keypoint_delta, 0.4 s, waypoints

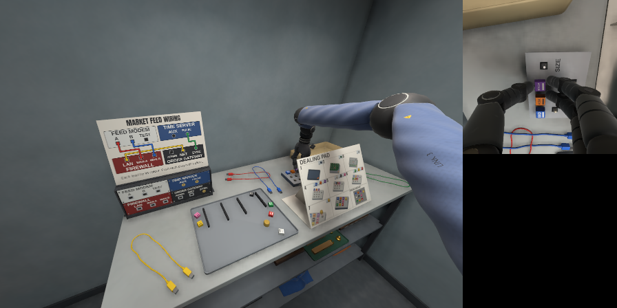R 423 539 832, -2 100 -2, 23 -1 -97, 22, tips 0 -23 177, 15 22 178, -15 22 178. Base. Camera 594, 0 46 89, 100 0 0

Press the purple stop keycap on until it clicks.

R500484500499499504501499495t500500500i500500500m500500500 B500500500
